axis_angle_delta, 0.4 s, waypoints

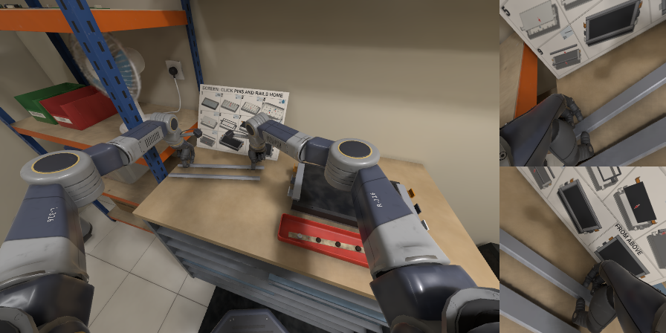R 657 -35 6, -34 2 -94, 94 -7 -34, 12, tips 17 28 107, 17 65 108, 6 44 67, -9 40 59, -21 40 54. L 679 251 8, -33 2 -94, -94 7 33, 12, tips 18 -28 107, 18 -64 108, 6 -44 67, -9 -40 60, -21 -41 54. Base. Camera 119 -2 517, 73 -2 -68, -3 -100 0

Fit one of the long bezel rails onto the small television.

right position: 0.0 0.0 1.5; rotation: 0.73 -0.68 0.03 0.1; gripper: 0.0; thumb: 0.0 0.8 -0.3; index: 0.1 -0.8 -0.3; middle: 0.0 0.0 -0.3; ring: -0.1 0.1 -0.3; little: 0.0 0.1 -0.2
left position: 0.0 0.0 1.5; gripper: 0.0; thumb: 0.0 -0.7 -0.3; index: 0.1 0.9 -0.4; middle: 0.0 0.0 -0.4; ring: -0.1 0.0 -0.2; little: 0.0 -0.1 -0.3
base: 0.0 0.0 0.0
